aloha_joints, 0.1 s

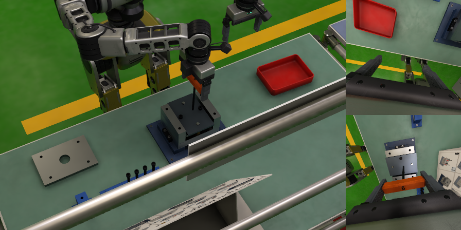R joints 110 15 -92 70 -73 100 -32, 498 -58 1173, -1 0 -100, 100 -3 -1, 89. L joints 125 56 -108 117 -68 91 -128, 370 221 1134, 0 0 -100, -11 -99 0, 110. Torso joints 475. Base. Camera 1295 -699 2374, -49 35 -80, 56 83 2
[2.176, 0.974, -1.887, 2.047, -1.190, 1.591, -2.231, 1.00, 1.918, 0.268, -1.601, 1.227, -1.272, 1.745, -0.558, 0.81, 0.475, 0.000, 0.000, 0.000]

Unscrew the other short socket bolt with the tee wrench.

[2.176, 0.974, -1.887, 2.047, -1.190, 1.591, -2.231, 1.00, 1.938, 0.293, -1.632, 1.247, -1.258, 1.732, -0.148, 0.72, 0.475, 0.000, 0.000, 0.000]
